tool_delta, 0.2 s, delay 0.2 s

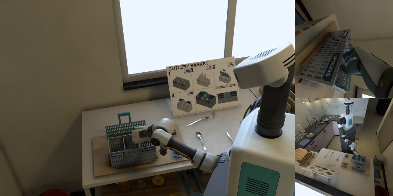R -117 1031 1137, -16 77 61, -98 -7 -17, 2, tips 14 38 124, 24 54 126, 6 55 125, -10 43 56, -22 42 51. Base. Camera 1129, -4 56 83, 100 7 0

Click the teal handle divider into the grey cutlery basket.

R469498467501510515535t501483500i500519499m500517500r500498508l501497507 B500500500
